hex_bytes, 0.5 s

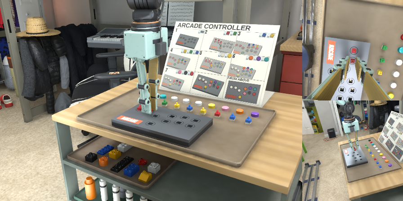R -20 364 899, 0 100 0, 56 0 83, 22. Camera 418, -1 36 93, 100 4 0

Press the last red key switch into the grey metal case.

7728596F0800800800E05
